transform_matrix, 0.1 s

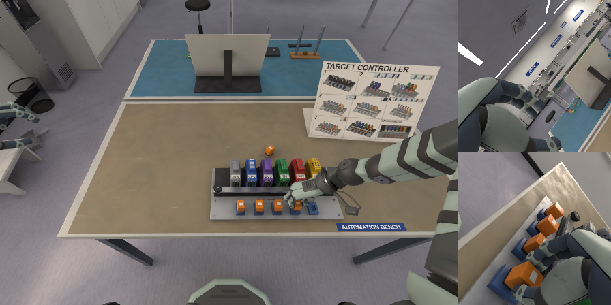R 393 -214 873, -2 1 -100, 4 100 0, 17, tips 12 22 104, 20 51 106, 5 52 105, -8 36 47. L 424 418 1182, 61 -22 -76, -71 27 -65, 34, tips 13 -16 104, 20 -63 105, 5 -63 105, -8 -34 55. Base. Head 0 53. Camera 127 1 1494, 61 0 -80, 0 -100 0
right matrix: -0.999 0.045 -0.018 0.393 0.044 0.999 0.006 -0.214 0.018 0.005 -1.000 0.873; gripper: 0.017; thumb: 0.012 0.022 0.104; index: 0.020 0.051 0.106; middle: 0.005 0.052 0.105; ring: -0.008 0.036 0.047
left matrix: -0.349 -0.712 0.609 0.424 -0.937 0.270 -0.221 0.418 -0.007 -0.648 -0.761 1.182; gripper: 0.034; thumb: 0.013 -0.016 0.104; index: 0.020 -0.063 0.105; middle: 0.005 -0.063 0.105; ring: -0.008 -0.034 0.055
base: 0.000 0.000 0.000
head: -0.002 0.918

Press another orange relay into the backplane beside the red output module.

right matrix: -0.999 0.044 -0.010 0.391 0.044 0.999 0.014 -0.217 0.011 0.013 -1.000 0.861; gripper: 0.000; thumb: 0.021 0.073 0.066; index: 0.015 0.022 0.090; middle: 0.003 0.026 0.089; ring: -0.008 0.035 0.048
left matrix: -0.349 -0.712 0.609 0.424 -0.937 0.270 -0.222 0.418 -0.007 -0.648 -0.762 1.182; gripper: 0.035
